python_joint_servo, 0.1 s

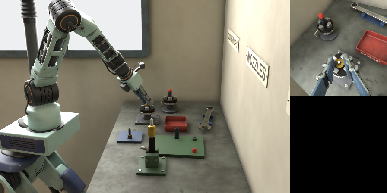R joints 35 32 86 138 87 -20 67, 358 342 102, 33 53 -78, 85 -53 0, 26. Torso joints 271. Base. Camera 820 -1170 640, -28 91 -31, 96 29 -1
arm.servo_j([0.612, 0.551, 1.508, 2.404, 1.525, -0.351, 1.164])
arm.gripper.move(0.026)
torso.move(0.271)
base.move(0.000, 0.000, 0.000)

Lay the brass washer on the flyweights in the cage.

arm.servo_j([0.610, 0.552, 1.505, 2.401, 1.527, -0.351, 1.161])
arm.gripper.move(0.037)
